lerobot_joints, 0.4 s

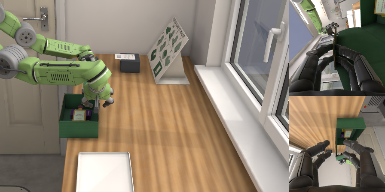R joints 19 13 55 31 96 -140 -136, 567 -199 230, 1 67 -75, -100 -1 -2, 34, tips 18 -26 147, 18 25 147, -18 25 147, -18 -25 147. L joints 20 7 30 37 135 -123 -84, 536 98 217, 21 -97 8, 35 -1 -94, 0, tips 18 -1 144, 18 -13 147, -18 -11 146, -18 2 145. Torso joints 815. Base. Camera 598 -1522 954, 10 88 -47, 100 -7 7
{"right_j1.pos": 19.1, "right_j2.pos": 12.7, "right_j3.pos": 54.9, "right_j4.pos": 31.3, "right_j5.pos": 95.8, "right_j6.pos": -140.0, "right_j7.pos": -135.8, "right_grip.pos": 27, "right_thumb_x.pos": 18.3, "right_thumb_y.pos": -25.5, "right_thumb_z.pos": 146.6, "right_index_x.pos": 18.4, "right_index_y.pos": 24.9, "right_index_z.pos": 146.6, "right_middle_x.pos": -18.4, "right_middle_y.pos": 24.9, "right_middle_z.pos": 146.7, "right_ring_x.pos": -18.4, "right_ring_y.pos": -25.4, "right_ring_z.pos": 146.7, "left_j1.pos": 19.9, "left_j2.pos": 6.6, "left_j3.pos": 29.7, "left_j4.pos": 36.8, "left_j5.pos": 134.8, "left_j6.pos": -122.7, "left_j7.pos": -83.7, "left_grip.pos": 0, "left_thumb_x.pos": 18.0, "left_thumb_y.pos": -0.5, "left_thumb_z.pos": 143.8, "left_index_x.pos": 18.4, "left_index_y.pos": -13.1, "left_index_z.pos": 147.2, "left_middle_x.pos": -18.4, "left_middle_y.pos": -11.1, "left_middle_z.pos": 146.3, "left_ring_x.pos": -18.4, "left_ring_y.pos": 1.6, "left_ring_z.pos": 144.8, "t1.pos": 815.2, "forward.pos": 0.0, "left.pos": 0.0, "turn_left.pos": 0.0}

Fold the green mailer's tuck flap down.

{"right_j1.pos": 19.0, "right_j2.pos": 13.0, "right_j3.pos": 54.7, "right_j4.pos": 31.1, "right_j5.pos": 95.8, "right_j6.pos": -140.0, "right_j7.pos": -135.8, "right_grip.pos": 28, "right_thumb_x.pos": 18.3, "right_thumb_y.pos": -25.4, "right_thumb_z.pos": 147.1, "right_index_x.pos": 18.4, "right_index_y.pos": 25.1, "right_index_z.pos": 147.1, "right_middle_x.pos": -18.4, "right_middle_y.pos": 25.1, "right_middle_z.pos": 147.1, "right_ring_x.pos": -18.4, "right_ring_y.pos": -25.7, "right_ring_z.pos": 147.1, "left_j1.pos": 19.5, "left_j2.pos": 13.8, "left_j3.pos": 21.8, "left_j4.pos": 32.3, "left_j5.pos": 136.9, "left_j6.pos": -125.2, "left_j7.pos": -98.7, "left_grip.pos": 0, "left_thumb_x.pos": 18.1, "left_thumb_y.pos": -16.9, "left_thumb_z.pos": 133.3, "left_index_x.pos": 18.4, "left_index_y.pos": 19.9, "left_index_z.pos": 128.3, "left_middle_x.pos": -18.4, "left_middle_y.pos": 24.2, "left_middle_z.pos": 125.1, "left_ring_x.pos": -18.4, "left_ring_y.pos": -19.4, "left_ring_z.pos": 131.0, "t1.pos": 814.6, "forward.pos": -0.1, "left.pos": 0.2, "turn_left.pos": 0.0}
